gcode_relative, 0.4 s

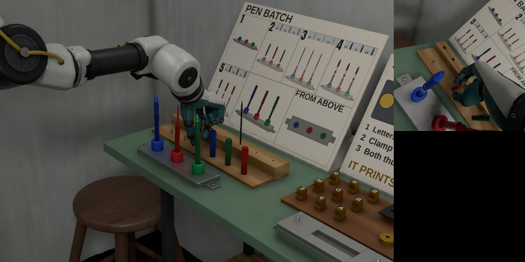R 549 -409 39, 6 1 -100, 99 12 6, 18, tips 15 30 124, 24 63 125, 7 64 125, -10 40 66, -21 39 60. Base. Camera -444 -1088 579, 75 52 -40, 57 -82 0

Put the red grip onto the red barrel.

G91 G1 X0.0 Y0.0 Z0.0 A0.0 B0.0 C0.0 S10.4
M100 (thumb) -0.5 4.4 0.1
M100 (index) 0.0 -4.1 0.0
M100 (middle) 0.0 -4.3 0.3
